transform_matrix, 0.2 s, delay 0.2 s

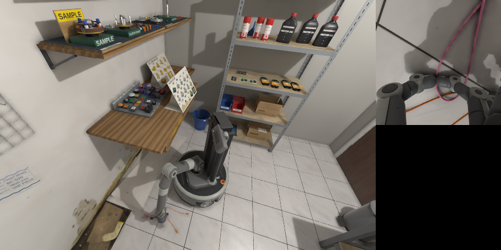R 451 316 4, 0 -3 -100, 3 -100 3, 0, tips 0 -16 158, 30 125 157, 0 5 161, -30 122 160. Base. Camera 379 812 1689, -18 -72 -67, -98 20 5
matrix: 1.000 0.029 0.003 0.451 0.029 -0.999 -0.025 0.316 0.002 0.025 -1.000 0.004; gripper: 0.000; thumb: 0.000 -0.016 0.158; index: 0.030 0.125 0.157; middle: 0.000 0.005 0.161; ring: -0.030 0.122 0.160
base: 0.000 0.000 0.000

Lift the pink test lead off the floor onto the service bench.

matrix: 1.000 0.027 0.001 0.450 0.027 -0.999 -0.031 0.314 0.000 0.031 -1.000 0.003; thumb: 0.000 -0.010 0.155; index: 0.030 0.113 0.166; middle: 0.000 -0.004 0.155; ring: -0.030 0.111 0.168
